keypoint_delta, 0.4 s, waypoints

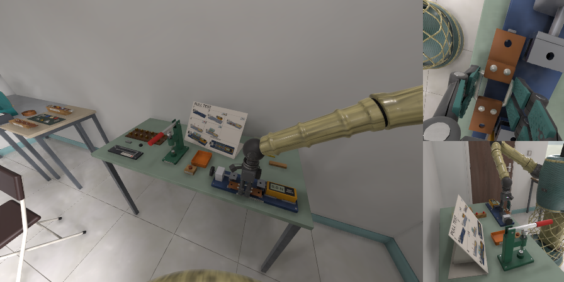R 160 566 422, -1 100 0, 36 0 93, 52. Base. Camera 625, 0 57 82, 100 0 0

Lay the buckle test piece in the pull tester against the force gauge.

R503500511506500505498500491 B500500501
